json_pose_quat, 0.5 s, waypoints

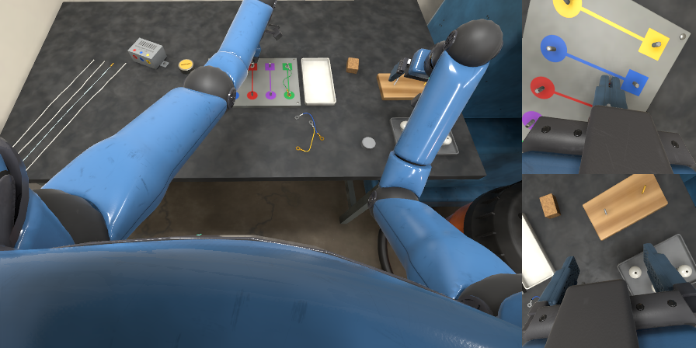R 629 -291 146, 51 -7 -86, -14 -99 0, 94. L 697 187 29, -12 29 -95, 91 40 0, 3. Camera 88 10 642, 40 7 -92, 17 -98 0
{"right": {"position": [0.629, -0.291, 0.146], "rotation": [0.018, 0.962, -0.066, 0.266], "gripper": 0.094}, "left": {"position": [0.697, 0.187, 0.029], "rotation": [0.132, -0.539, -0.827, -0.087], "gripper": 0.003}}

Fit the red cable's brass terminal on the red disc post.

{"left": {"position": [0.678, 0.172, 0.031], "rotation": [0.131, -0.539, -0.827, -0.087], "gripper": 0.000}}
